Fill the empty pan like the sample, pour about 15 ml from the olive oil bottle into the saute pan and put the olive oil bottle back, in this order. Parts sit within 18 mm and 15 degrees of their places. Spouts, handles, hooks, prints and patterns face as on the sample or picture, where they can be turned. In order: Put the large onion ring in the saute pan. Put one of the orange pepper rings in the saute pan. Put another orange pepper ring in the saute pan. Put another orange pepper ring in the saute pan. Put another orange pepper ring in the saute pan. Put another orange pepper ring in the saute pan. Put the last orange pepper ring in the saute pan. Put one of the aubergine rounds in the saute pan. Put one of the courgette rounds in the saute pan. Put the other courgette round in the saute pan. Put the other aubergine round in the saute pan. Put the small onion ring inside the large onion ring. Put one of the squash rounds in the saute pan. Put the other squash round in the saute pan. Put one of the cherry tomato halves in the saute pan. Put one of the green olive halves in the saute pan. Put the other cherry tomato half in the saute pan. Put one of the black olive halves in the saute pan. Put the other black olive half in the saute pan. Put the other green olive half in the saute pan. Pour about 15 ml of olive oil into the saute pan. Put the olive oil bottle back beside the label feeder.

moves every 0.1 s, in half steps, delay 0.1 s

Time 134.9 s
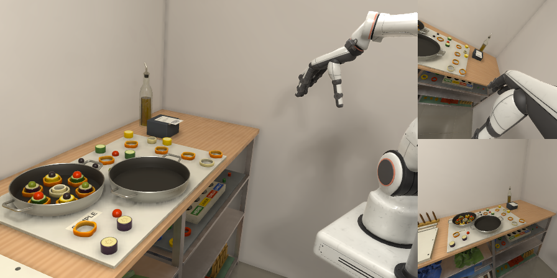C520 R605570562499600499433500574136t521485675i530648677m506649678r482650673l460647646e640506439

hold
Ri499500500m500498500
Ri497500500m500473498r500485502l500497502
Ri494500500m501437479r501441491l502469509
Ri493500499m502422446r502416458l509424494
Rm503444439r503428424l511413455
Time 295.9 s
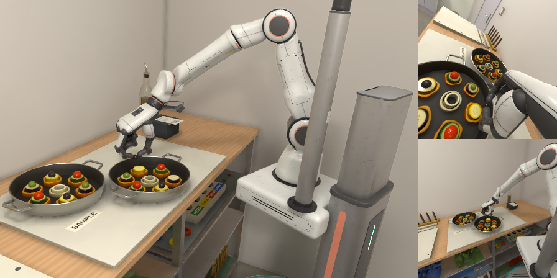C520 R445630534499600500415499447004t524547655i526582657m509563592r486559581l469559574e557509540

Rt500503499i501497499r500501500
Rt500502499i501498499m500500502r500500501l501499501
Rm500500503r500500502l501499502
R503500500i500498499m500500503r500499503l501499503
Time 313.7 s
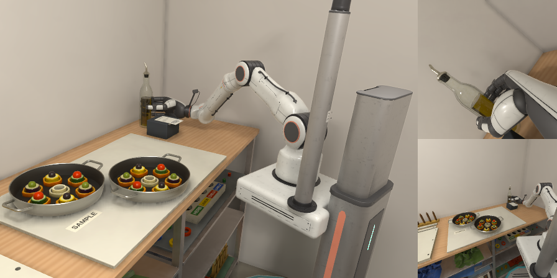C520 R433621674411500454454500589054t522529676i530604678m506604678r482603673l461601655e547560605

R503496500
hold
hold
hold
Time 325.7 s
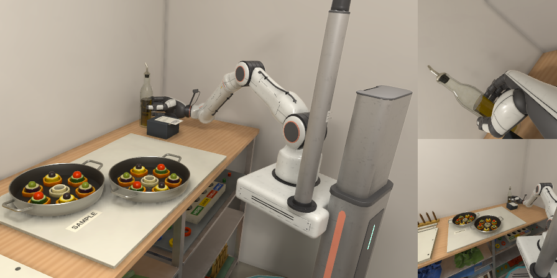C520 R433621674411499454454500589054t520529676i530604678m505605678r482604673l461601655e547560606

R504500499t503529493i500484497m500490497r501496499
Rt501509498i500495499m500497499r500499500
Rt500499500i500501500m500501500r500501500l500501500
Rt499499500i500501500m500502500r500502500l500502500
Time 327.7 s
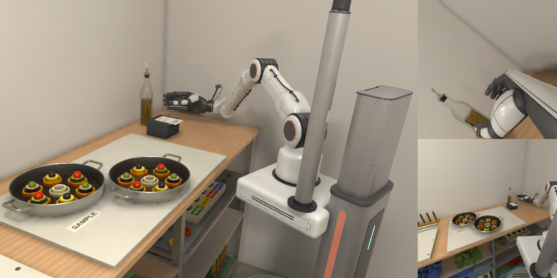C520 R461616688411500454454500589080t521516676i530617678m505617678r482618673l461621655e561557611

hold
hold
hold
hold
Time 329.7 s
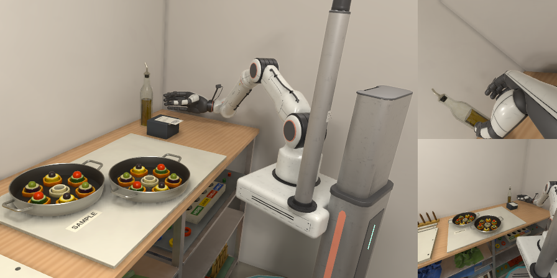C520 R461615688411500454454500589080t521516676i530617678m505617678r482618673l461621655e562557611

hold
hold
hold
hold
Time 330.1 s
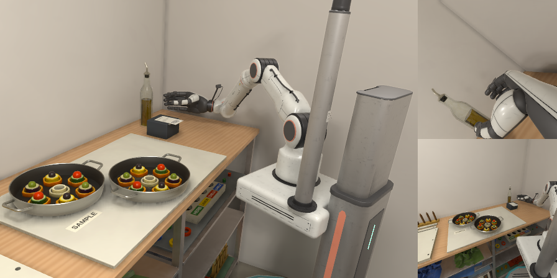C520 R461615688411500454454500589080t521516676i530617678m505617678r482618673l461621655e562557611

done
